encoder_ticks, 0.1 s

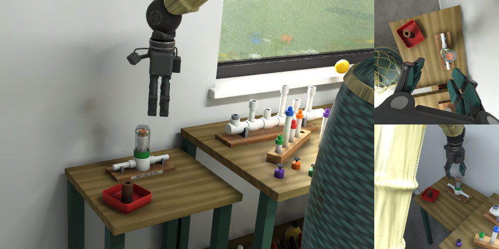R joints 147 -6 19 99 -7 -48 150, 729 -1 209, 1 1 -100, 81 -59 0, 65. Torso joints 402. Camera -259 755 646, 70 -61 -36, -63 -77 7
3724,1978,2266,3179,1969,1507,3759,65,402

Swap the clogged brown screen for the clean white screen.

done
